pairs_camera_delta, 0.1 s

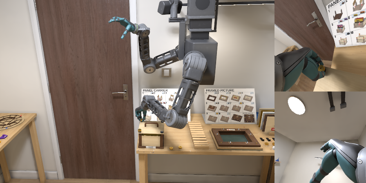R -121 -382 1490, -60 58 -54, -51 -81 -31, 96, tips 15 -12 123, 21 106 124, 4 106 125, -13 107 122. L 34 214 1855, 2 94 34, 60 26 -76, 15, tips 16 -33 123, 24 -64 125, 6 -61 124, -10 -40 63. Base. Camera 992, -3 -94 -35

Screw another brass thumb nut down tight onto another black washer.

R: position x=+0 y=+0 z=+0 thumb thumb_x=+0 thumb_y=+0 thumb_z=+0 | L: position x=-1 y=-1 z=+0 rotation rx=+1.4 ry=+23.9 rz=+8.7 grip=-15 thumb thumb_x=+4 thumb_y=-39 thumb_z=-21 index index_x=-3 index_y=+21 index_z=-8 middle middle_x=-1 middle_y=+18 middle_z=-9 ring ring_x=+0 ring_y=+0 ring_z=-2 | base forward=+0 left=+0 turn_left=+0.0
